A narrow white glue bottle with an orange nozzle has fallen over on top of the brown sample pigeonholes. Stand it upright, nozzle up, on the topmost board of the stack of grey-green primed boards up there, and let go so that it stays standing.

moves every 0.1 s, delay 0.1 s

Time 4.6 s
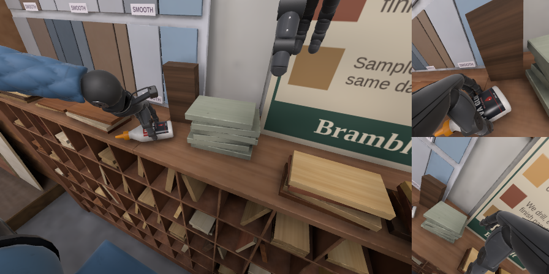C539 R528518314500600500543500590096t517487622i529606624m506607625r482607621e584485251 L460585363525597506523500403058t517491624i527416624m506416625r484416621e388512302

L501481498507507503500
L502477497509511505500
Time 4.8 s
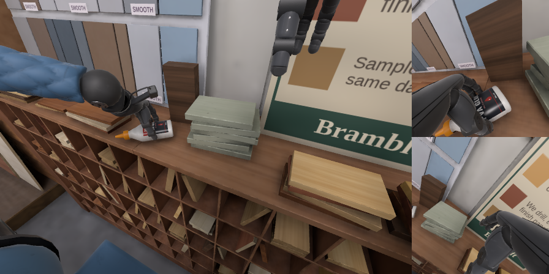C539 R528518314500600500543500590096t517487622i529606624m506607625r482607621e584485251 L461583362524597508522502402058t517491624i527416624m506416624r484416621e387512302

L503476496511513506500e495494487
L503476496513513507500e495495487
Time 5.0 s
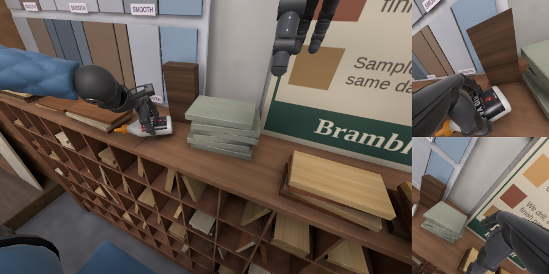C539 R528518313500600500543500590096t517487622i529606624m506607625r482607621e584485251 L461578362521597514511512401058t517491624i527416624m506416624r484416621e385511298

L503477496513513507500e494497488
L504478497512513506500e494498488
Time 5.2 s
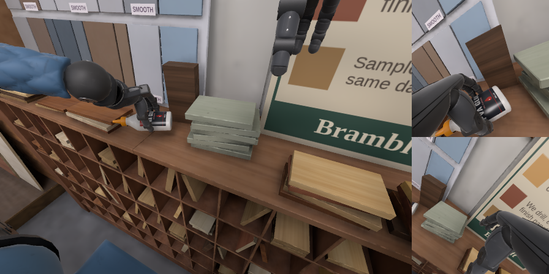C539 R528518314500600500543500590096t517487622i529606624m506607625r482607621e584485251 L461574362518596520503519402058t517491624i527416624m506416624r484416621e385510296

L504478497512513506500
L505478496512514507500
